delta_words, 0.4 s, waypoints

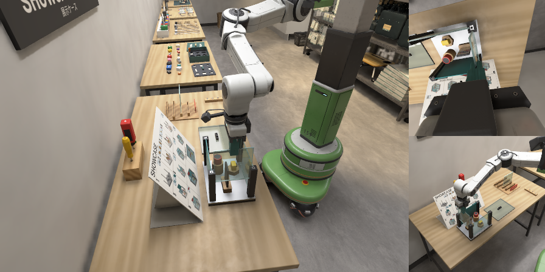R 77 508 589, 0 100 0, 10 0 -99, 2. Base. Camera 768, -2 60 80, 100 4 0

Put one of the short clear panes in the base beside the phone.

R down 55 tipaway 0 close 2 B500500500
